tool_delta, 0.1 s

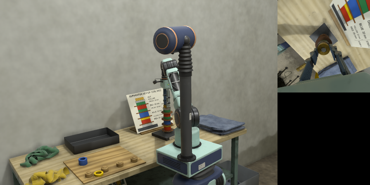R 178 568 2117, 0 100 0, -25 0 97, 47. Base. Camera 1674, -1 22 98, 100 5 0

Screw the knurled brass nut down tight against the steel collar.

R501500500500500501525 B500500500
